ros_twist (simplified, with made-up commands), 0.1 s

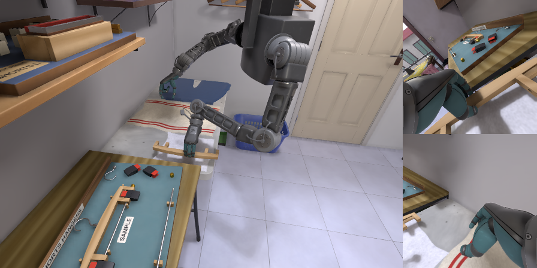R 455 -208 952, 4 34 -94, 99 -12 0, 29, tips 15 17 125, 15 77 125, 6 44 74, -10 40 66. L 400 145 811, 5 3 -100, -42 -91 -5, 23, tips 16 -27 124, 21 -65 126, 4 -65 125, -12 -64 122. Base. Camera 568 982 1500, -22 -80 -56, -97 24 4

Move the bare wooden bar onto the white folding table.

right_twist: {linear: {x: 0.000, y: 0.000, z: 0.000}, angular: {x: 0.00, y: 0.00, z: 0.00}}
right_gripper: {position: 0.029}
right_thumb: {thumb_x: 0.000, thumb_y: 0.000, thumb_z: 0.000}
right_index: {index_x: 0.000, index_y: 0.000, index_z: 0.000}
right_middle: {middle_x: 0.000, middle_y: 0.000, middle_z: 0.000}
right_ring: {ring_x: 0.000, ring_y: 0.000, ring_z: 0.000}
left_twist: {linear: {x: 0.001, y: 0.001, z: -0.026}, angular: {x: 0.01, y: 0.00, z: 0.05}}
left_gripper: {position: 0.008}
left_thumb: {thumb_x: 0.000, thumb_y: 0.000, thumb_z: 0.000}
left_index: {index_x: 0.000, index_y: 0.000, index_z: 0.000}
left_middle: {middle_x: 0.000, middle_y: 0.000, middle_z: 0.000}
left_ring: {ring_x: 0.000, ring_y: 0.000, ring_z: 0.000}
cmd_vel: {linear: {x: 0.000, y: 0.000}, angular: {z: 0.00}}
